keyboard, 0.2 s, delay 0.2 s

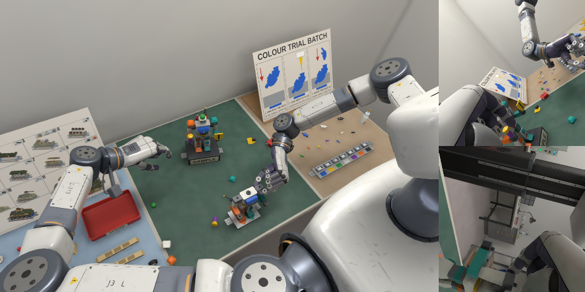R 167 812 469, -76 45 -46, 50 -5 -87, 5, tips 14 32 124, 16 59 125, 7 45 62, -10 43 56, -22 42 51. L -133 728 503, 40 87 29, -71 50 -50, 20, tips 15 -22 125, 15 -72 125, 6 -43 74, -10 -40 66, -21 -39 60. Base. Camera 960, 4 79 61, 100 -5 0

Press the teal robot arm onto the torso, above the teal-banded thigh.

R> f2 e1 x5
